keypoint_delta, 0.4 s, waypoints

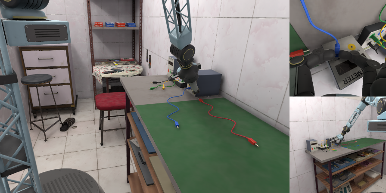R 263 345 1017, 35 78 52, -25 -46 85, 7, tips 0 -18 156, 30 126 155, 0 12 159, -30 127 155. Camera 1242, 1 37 93, 100 -2 0

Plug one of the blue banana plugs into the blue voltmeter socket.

R473505508521503470514504489t500497500i500500499m500506500r500500500
